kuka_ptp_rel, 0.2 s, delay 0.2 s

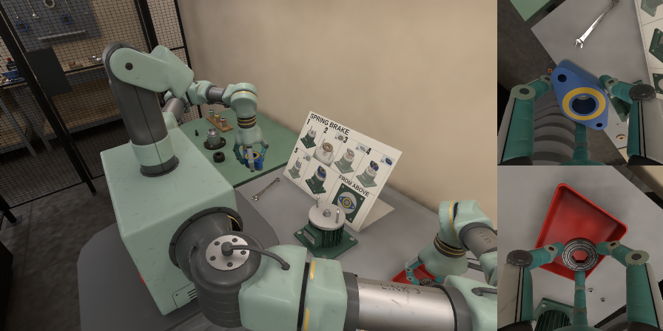R joints 86 46 -105 91 -118 86 20, 524 -295 64, 0 0 -100, -100 -1 0, 52, tips 0 -35 146, 30 17 146, -28 16 146. L joints 95 63 -87 135 -122 115 35, 350 274 214, 0 0 -100, 100 1 0, 56, tips 0 39 147, 30 -17 146, -30 -15 146. Torso joints 449. Base. Camera -18 -445 758, 36 74 -57, 86 -50 -10

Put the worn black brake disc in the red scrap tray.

R: PTP_REL {A1 -1.41, A2 -0.29, A3 0.04, A4 -0.82, A5 -0.33, A6 -1.27, A7 0.27}
R: GRIP(37.5)
L: GRIP(40.4)
